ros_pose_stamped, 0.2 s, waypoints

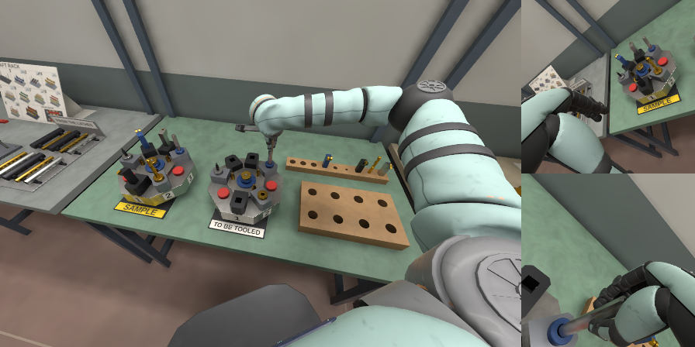R 537 -223 1054, 2 -3 -100, 80 -60 3, 9, tips 13 29 104, 20 50 105, 5 50 106. L 270 329 1275, 0 0 -100, -100 0 0, 81, tips 13 10 103, 18 -89 104, 3 -90 105. Base. Head -19 44. Camera 104 -26 1433, 63 -23 -74, -33 -95 2
right_pose: {position: {x: 0.5367, y: -0.2225, z: 1.0536}, orientation: {x: 0.895, y: 0.445, z: 0.001, w: 0.017}}
right_gripper: {position: 0.0086}
right_thumb: {thumb_x: 0.0127, thumb_y: 0.0286, thumb_z: 0.1041}
right_index: {index_x: 0.0204, index_y: 0.0500, index_z: 0.1053}
right_middle: {middle_x: 0.0055, middle_y: 0.0496, middle_z: 0.1055}
left_pose: {position: {x: 0.2701, y: 0.3294, z: 1.2752}, orientation: {x: 0.707, y: -0.707, z: -0.001, w: 0.001}}
left_gripper: {position: 0.0806}
left_thumb: {thumb_x: 0.0127, thumb_y: 0.0103, thumb_z: 0.1033}
left_index: {index_x: 0.0178, index_y: -0.0890, index_z: 0.1043}
left_middle: {middle_x: 0.0034, middle_y: -0.0895, middle_z: 0.1053}
base: {forward: 0.0000, left: 0.0000, turn_left: 0.000}
head: {pan: -0.332, tilt: 0.768}

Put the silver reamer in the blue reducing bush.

right_pose: {position: {x: 0.5368, y: -0.2222, z: 1.0477}, orientation: {x: 0.895, y: 0.445, z: 0.001, w: 0.017}}
right_gripper: {position: 0.0000}
right_thumb: {thumb_x: 0.0136, thumb_y: 0.0381, thumb_z: 0.1010}
right_index: {index_x: 0.0193, index_y: 0.0447, index_z: 0.1035}
right_middle: {middle_x: 0.0049, middle_y: 0.0445, middle_z: 0.1033}
left_pose: {position: {x: 0.2700, y: 0.3294, z: 1.2752}, orientation: {x: 0.707, y: -0.707, z: -0.002, w: 0.000}}
base: {forward: 0.0000, left: -0.0001, turn_left: 0.000}
